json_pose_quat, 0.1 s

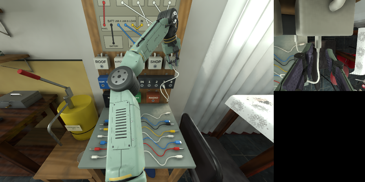R 823 -232 409, 20 -38 -90, 0 -92 39, 27. Base. Head 0 33. Camera 245 0 579, 84 0 -54, 0 -100 0
{"arm": {"position": [0.823, -0.232, 0.409], "rotation": [0.197, 0.975, 0.020, 0.101], "gripper": 0.027}, "base": [0.000, 0.000, 0.000], "head": [0.000, 0.570]}

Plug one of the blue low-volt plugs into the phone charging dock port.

{"arm": {"position": [0.804, -0.206, 0.423], "rotation": [0.193, 0.976, -0.011, 0.095]}, "head": [0.001, 0.570]}
